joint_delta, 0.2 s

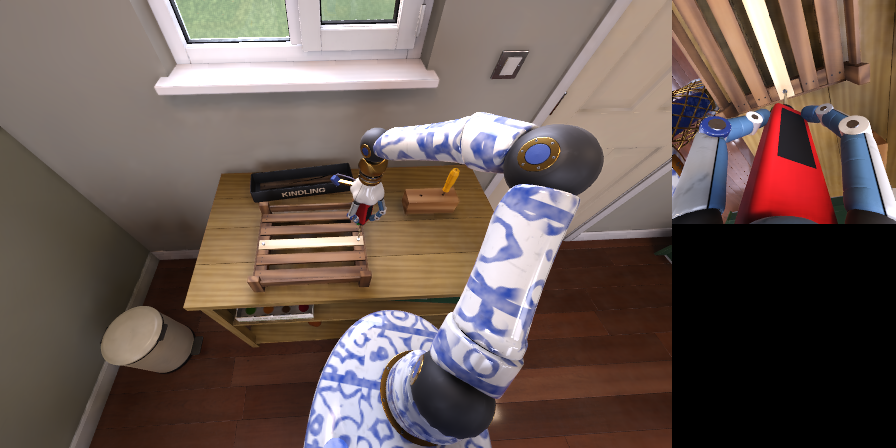R joints 21 44 56 102 -40 57 88, 492 163 187, -2 4 -100, 80 -60 -4, 40, tips 0 -25 146, 27 15 146, -24 14 146. Torso joints 577. Base. Camera 12 163 811, 57 10 -82, 17 -99 0

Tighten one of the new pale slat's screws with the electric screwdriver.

R502501500502500496499485t500531482i460479474m538481473 B500500500
